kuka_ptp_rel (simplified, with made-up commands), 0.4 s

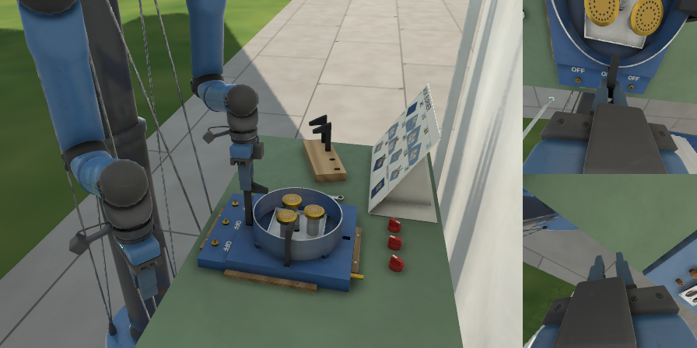R joints 23 -12 125 0 -113 -93, 328 -322 181, 0 0 -100, 94 -35 0, 24. L joints -35 -22 130 0 -103 55, 270 83 165, 6 -5 -100, 34 -94 7, 12. Torso joints 831. Base. Camera 832 -678 768, -48 71 -52, 83 55 -1

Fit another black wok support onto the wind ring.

L: PTP_REL {A1 -0.08, A2 -1.19, A3 -0.03, A4 0.00, A5 1.22, A6 0.07}
L: GRIP(0.0)
